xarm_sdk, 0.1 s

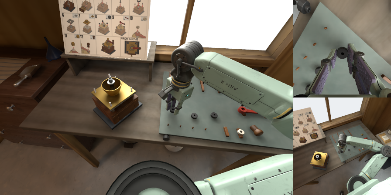R 575 -61 48, 0 0 -100, 77 63 0, 24. Base. Camera 234 10 487, 66 9 -75, 13 -99 0
arm.set_servo_cartesian([575.1, -61.3, 47.5, 180.0, -0.1, 129.3])
arm.set_gripper_position(173)
base.move(0.0, 0.0, 0.0)

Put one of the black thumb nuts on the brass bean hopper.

arm.set_servo_cartesian([564.5, -23.6, 79.5, 180.0, 0.0, 141.6])
arm.set_gripper_position(5)
